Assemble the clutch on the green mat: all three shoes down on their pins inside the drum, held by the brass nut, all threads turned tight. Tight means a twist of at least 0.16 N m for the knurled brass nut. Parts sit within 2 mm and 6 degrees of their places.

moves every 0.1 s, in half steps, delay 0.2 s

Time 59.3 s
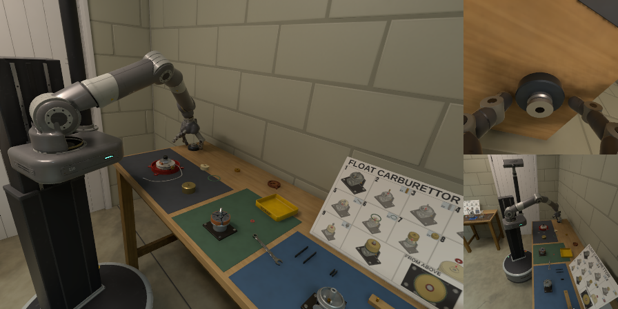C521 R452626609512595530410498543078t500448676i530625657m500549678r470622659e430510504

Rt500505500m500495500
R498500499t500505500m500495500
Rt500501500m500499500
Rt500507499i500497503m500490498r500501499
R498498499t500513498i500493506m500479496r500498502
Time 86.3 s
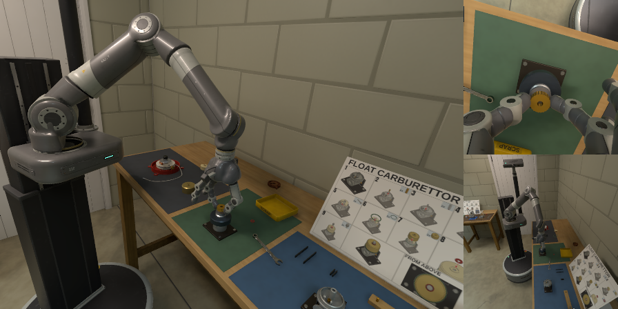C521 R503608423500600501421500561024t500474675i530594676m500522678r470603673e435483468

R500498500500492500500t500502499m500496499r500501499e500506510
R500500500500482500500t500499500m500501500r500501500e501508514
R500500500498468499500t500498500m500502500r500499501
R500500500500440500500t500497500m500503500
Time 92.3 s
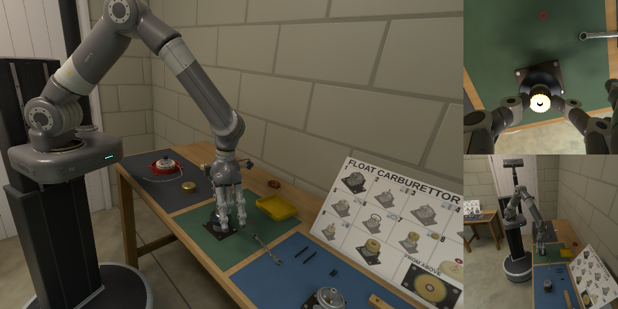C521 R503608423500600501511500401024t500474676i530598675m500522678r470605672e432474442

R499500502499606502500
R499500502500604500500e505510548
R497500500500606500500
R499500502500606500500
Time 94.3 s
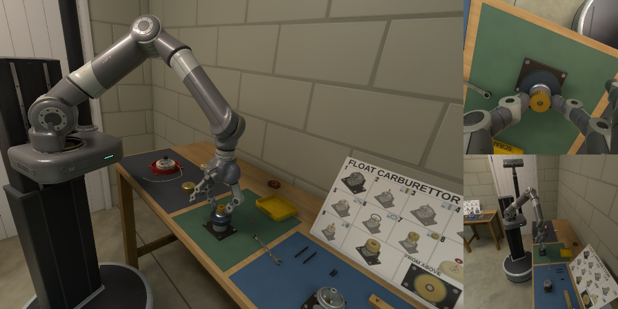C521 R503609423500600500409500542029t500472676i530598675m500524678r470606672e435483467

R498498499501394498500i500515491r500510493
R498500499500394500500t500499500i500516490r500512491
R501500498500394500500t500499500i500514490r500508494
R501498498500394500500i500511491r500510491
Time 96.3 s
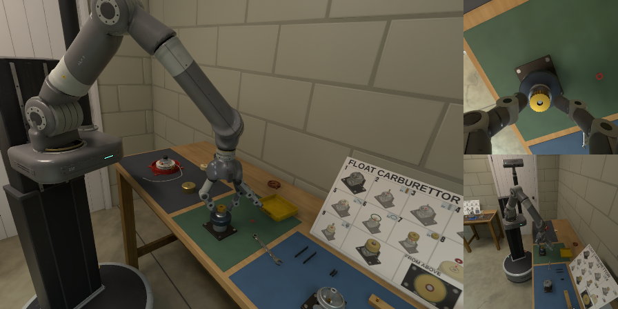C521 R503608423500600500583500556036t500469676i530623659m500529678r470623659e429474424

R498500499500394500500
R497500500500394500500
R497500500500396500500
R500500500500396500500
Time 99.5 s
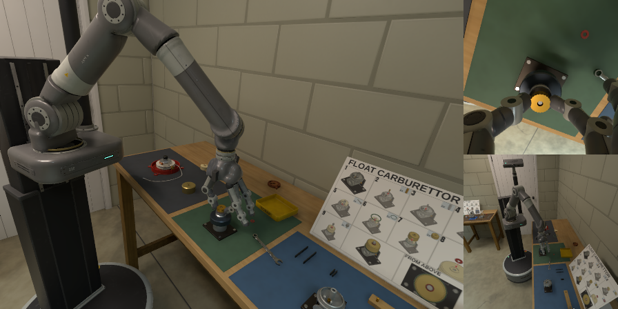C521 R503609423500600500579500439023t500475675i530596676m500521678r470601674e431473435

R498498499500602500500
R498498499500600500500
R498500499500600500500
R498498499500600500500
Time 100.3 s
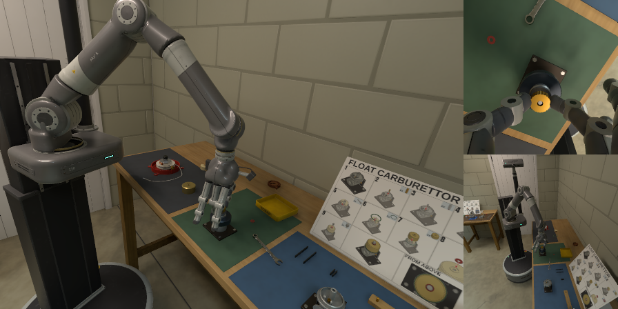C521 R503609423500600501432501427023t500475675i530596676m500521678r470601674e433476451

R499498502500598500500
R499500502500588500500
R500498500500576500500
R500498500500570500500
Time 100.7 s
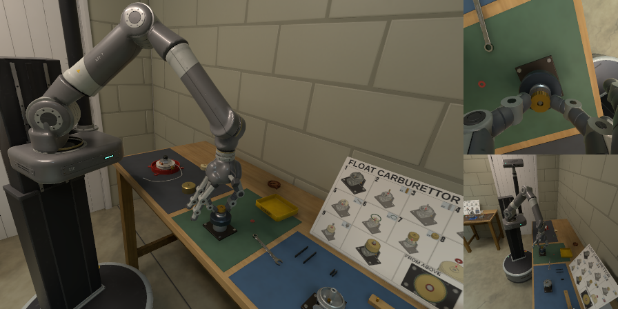C521 R503609423500600500401500484023t500475675i530596676m500521678r470601674e434479460

R499500502500564500500
R501500506500540500500
hold
hold
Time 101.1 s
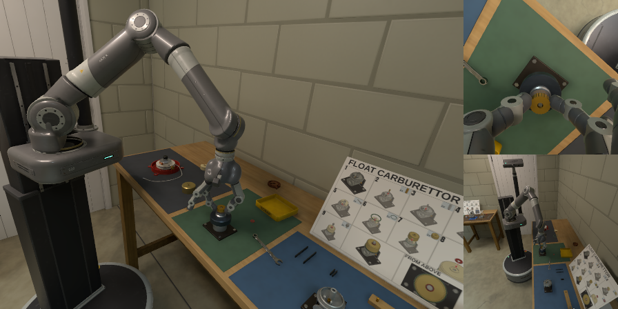C521 R503609422500600500406500533023t500475675i530596676m500521678r470601674e435482465

R500500503500530500500
R500500503500554500500
R500500503500540500500
hold
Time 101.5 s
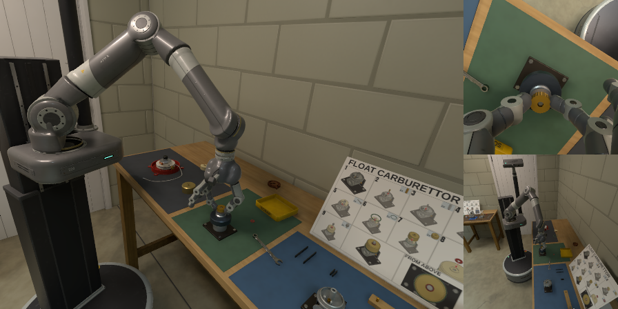C521 R503609423500600500413500549023t500475675i530596676m500522678r470601674e435484468

hold
R503498505t500515494i500499500m500476490r500505497
Rt500505498m500492497r500502499
R503496505t500499500i500501500m500501500r500501500
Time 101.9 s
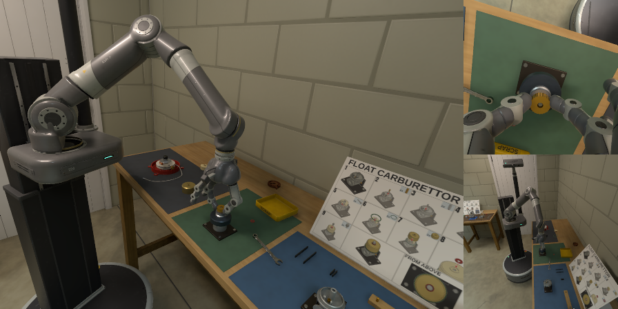C521 R503609422500600500419500559023t500475675i530595676m500522678r470602674e436484469

R502490504t500498500i500501500m500502500
R500474503t500497500m500503500
R499456502500496497500t500496500m500503500r500499501
R497430500497482487500t500489500i500514492m500512500r500511493
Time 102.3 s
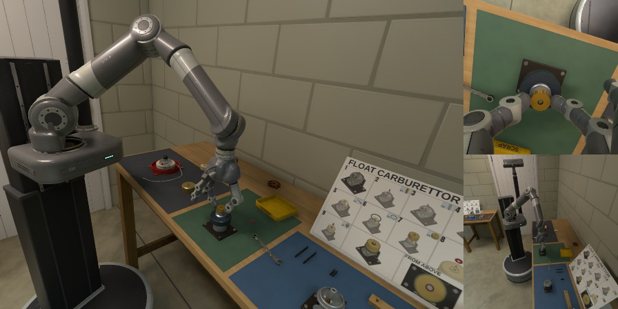C521 R503606423500600500419500559028t500473676i530596676m500524678r470602674e434483469

R494412501495466481500t500491500i500520488m500510500r500511492
R487404500492456475500t500493500i500521487m500508500r500517488
R483410499489454473500i500516489r500511492
R466436503489460475500i500510492r500510493
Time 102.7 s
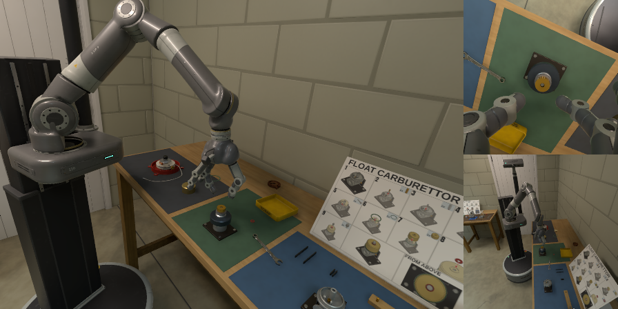C521 R502586423517599498408517535048t500464676i530616664m500535678r470612667e419468466

R454466506490468481500t500499500i500506495
R452488507490478487500i500504496r500505495
R461498507494486492500
R477502502498492496500r500505496
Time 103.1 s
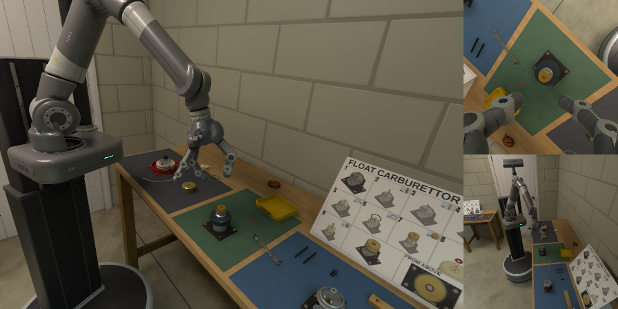C521 R492579425531595496406531512049t500463676i530622659m500535678r470618662e398456457

Ri500504496r500503497
hold
R502500501r500505496
Rr500503497
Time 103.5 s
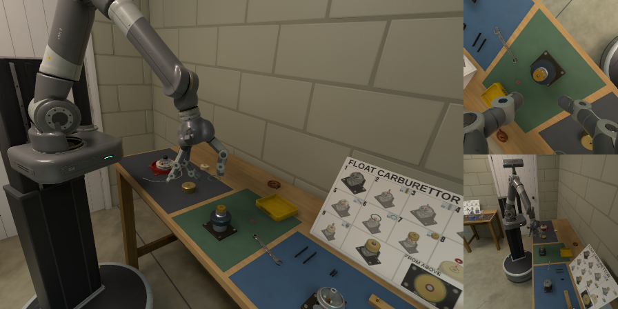C521 R491579425532595496406533510049t500463676i530622660m500535678r470617664e394454455

hold
Rr500505496
Rr500509492
hold
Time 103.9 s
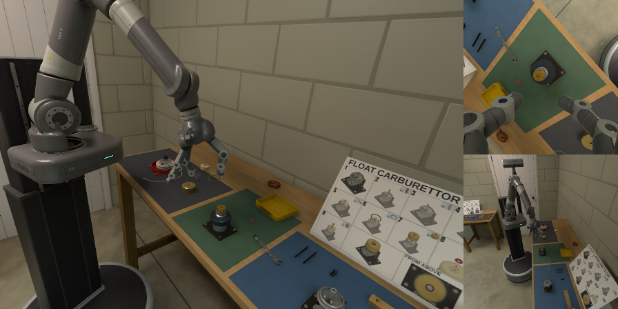C521 R491579425532595496406532510049t500463676i530622660m500535678r470617664e394454455

Rr500505496
Rr500503497
hold
Rr500501499
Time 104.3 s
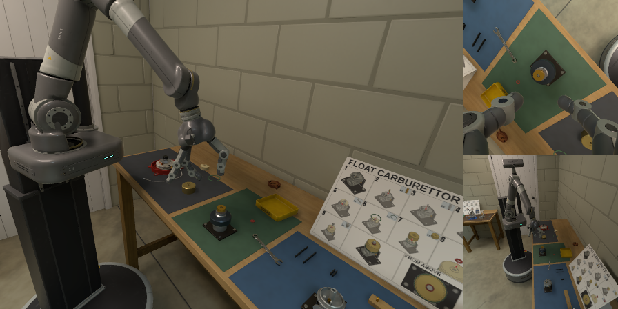C521 R491579425532595496406532510049t500463676i530622660m500535678r470624658e394454455

hold
hold
hold
hold
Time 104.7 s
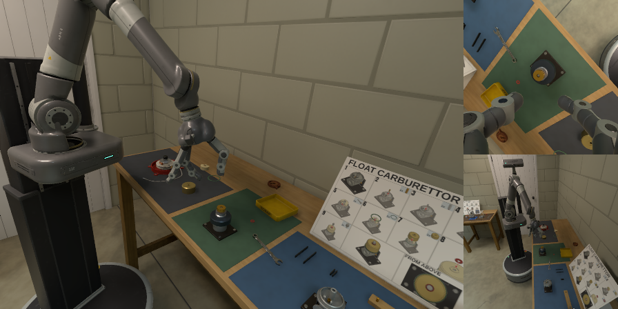C521 R491579425532595496406532510049t500463676i530622660m500535678r470625657e394454455

done
